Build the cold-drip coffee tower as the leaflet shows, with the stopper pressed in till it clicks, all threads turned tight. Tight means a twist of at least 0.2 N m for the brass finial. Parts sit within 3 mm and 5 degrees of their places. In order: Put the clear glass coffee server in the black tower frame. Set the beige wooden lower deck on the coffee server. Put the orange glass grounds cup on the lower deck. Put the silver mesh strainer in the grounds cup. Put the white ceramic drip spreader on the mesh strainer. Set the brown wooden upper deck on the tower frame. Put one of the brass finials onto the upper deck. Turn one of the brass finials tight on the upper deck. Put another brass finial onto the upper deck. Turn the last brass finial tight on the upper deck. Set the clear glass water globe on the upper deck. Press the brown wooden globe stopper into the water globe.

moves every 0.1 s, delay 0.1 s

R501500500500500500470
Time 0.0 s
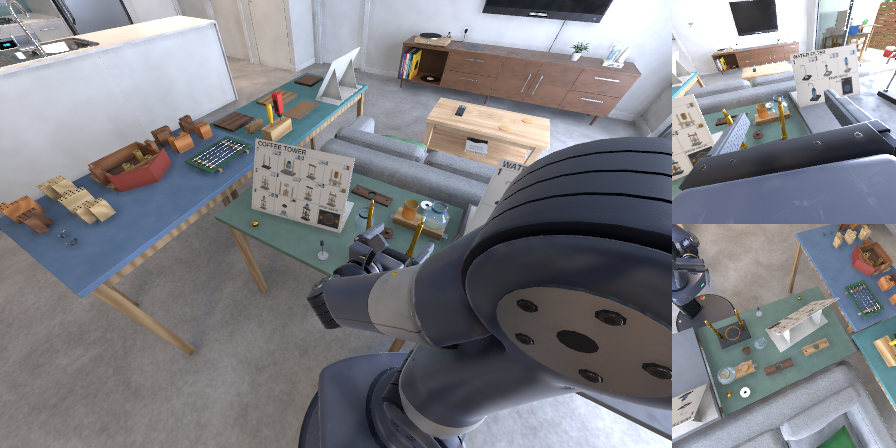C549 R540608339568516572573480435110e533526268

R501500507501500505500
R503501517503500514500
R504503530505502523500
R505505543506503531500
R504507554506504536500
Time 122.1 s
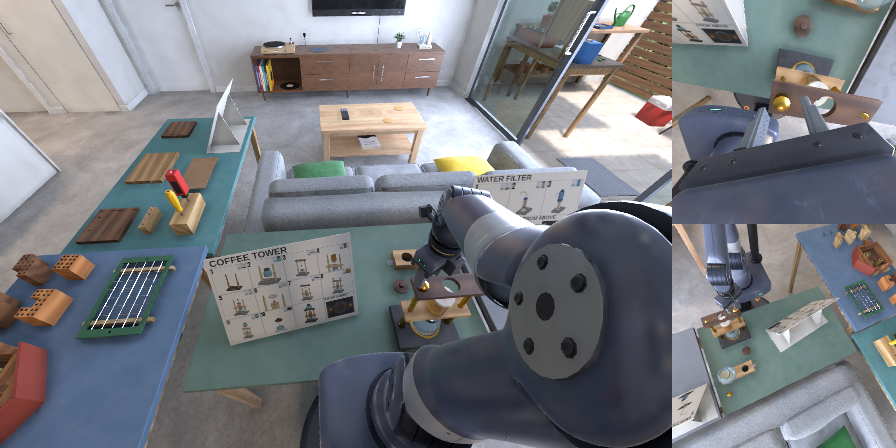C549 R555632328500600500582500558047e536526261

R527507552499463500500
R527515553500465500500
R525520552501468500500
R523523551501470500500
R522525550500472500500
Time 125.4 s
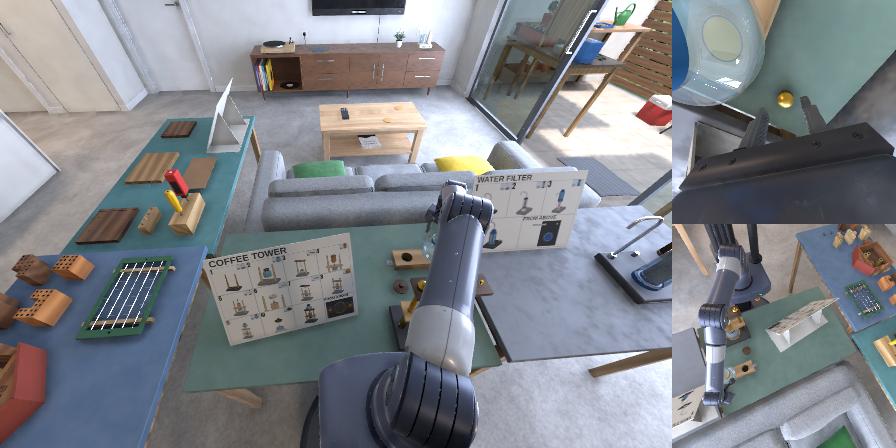C549 R601703415499600499424500565047e572603347

R499518499
R499515499
R500507500501500500500
R500502500
hold
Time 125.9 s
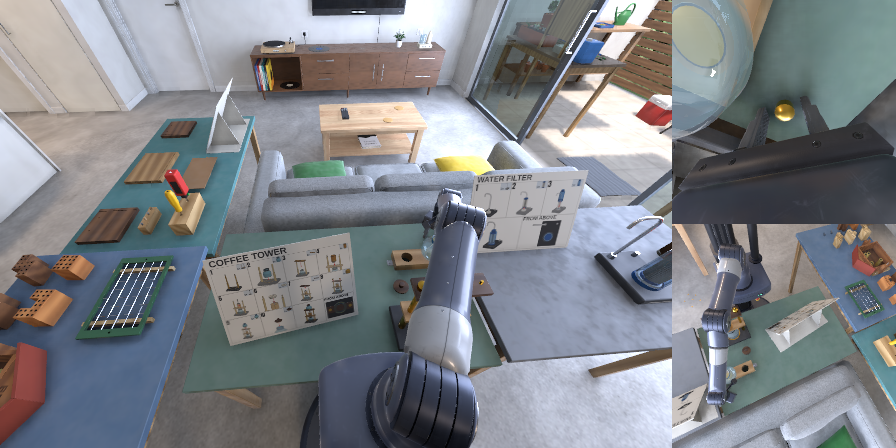C549 R601712415499600500424500565047e573610348

hold
R500499499500500500460
R500499499500500500460
R500499499500500500460
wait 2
R499499499500500500460
R499499499500500500463
hold
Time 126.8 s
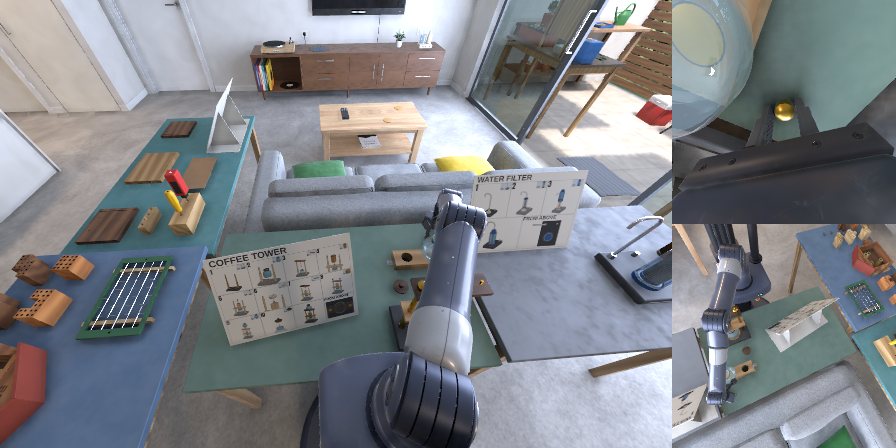C549 R601712415499600500424500565028e573610348

hold
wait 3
R500487500
R499473500500499500500
R493460499500496500500
R487454498500492500500
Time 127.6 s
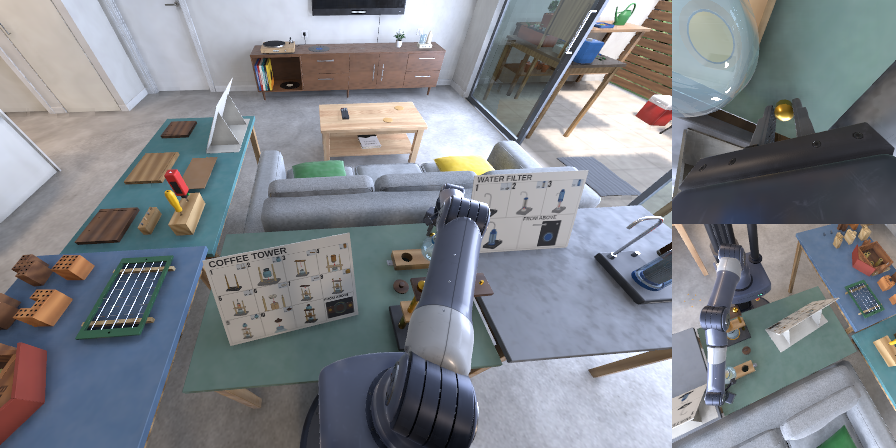C549 R601704415499600500423500564026e572605347

R484450494500487500500
R484450488500481500500
R486453480500474501500
R488455473499469501500
R491458467499465500500
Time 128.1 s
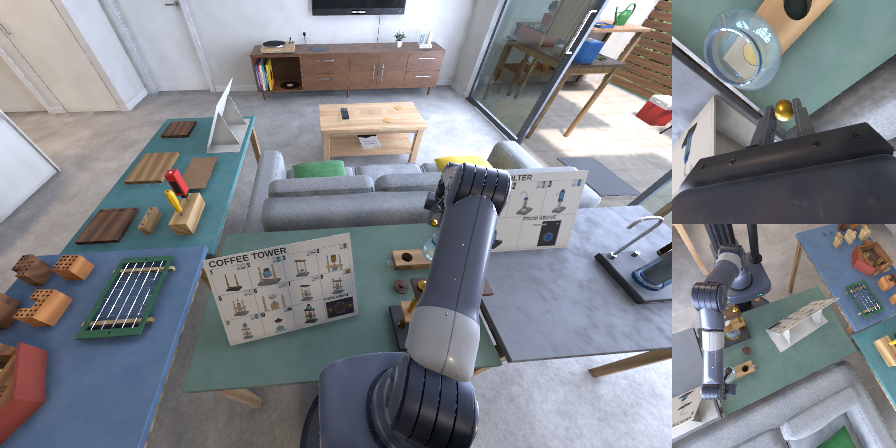C549 R593678409499600501405499533026e567579341

R492461462499461500500
R494465459500459500500
R495467456500458500500
R495468455499457500500
R495467455499456500500
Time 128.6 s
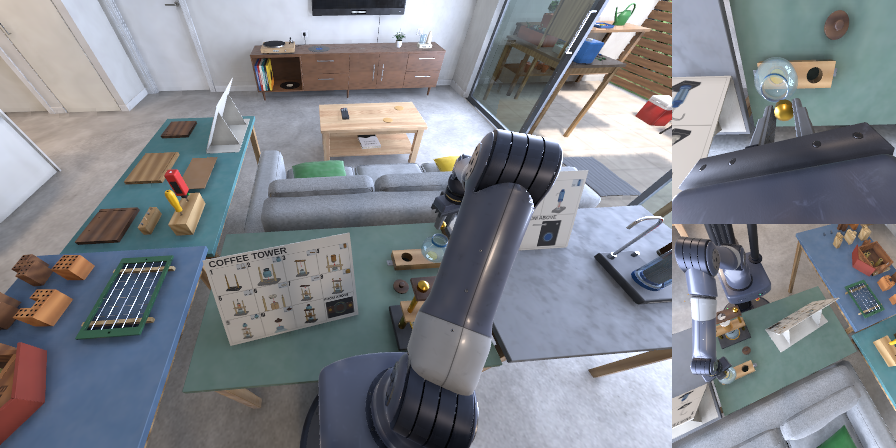C549 R589658388499600501408500460026e562554325

R496468455499457500500
R496469454499457500500
R496472453499458500500
R496475451499459500500
R497478450500460500500
